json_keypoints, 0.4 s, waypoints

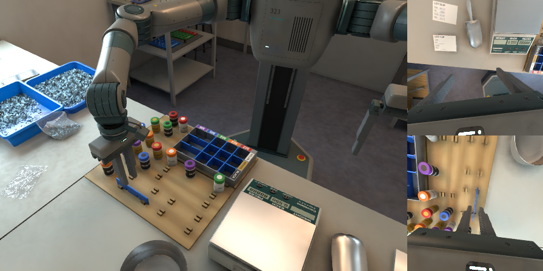R 778 -301 90, 0 0 -100, 97 -24 0, 22. L 608 310 237, 0 0 -100, 0 -100 0, 128. Base. Camera 1166 76 689, -69 -27 -67, -36 93 0
{"right": {"points": [778.2, -301.5, 209.5, 757.8, -296.4, 89.5, 798.7, -306.6, 89.5]}, "left": {"points": [608.6, 310.1, 357.1, 608.4, 236.0, 237.1, 608.3, 384.0, 237.0]}, "base": [0.0, 0.0, 0.000]}

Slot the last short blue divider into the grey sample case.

{"right": {"points": [779.1, -301.8, 151.3, 758.6, -296.7, 31.3, 799.5, -307.0, 31.3]}, "left": {"points": [608.7, 310.0, 356.9, 608.5, 235.9, 237.0, 608.4, 383.9, 236.9]}, "base": [0.0, 0.1, 0.000]}
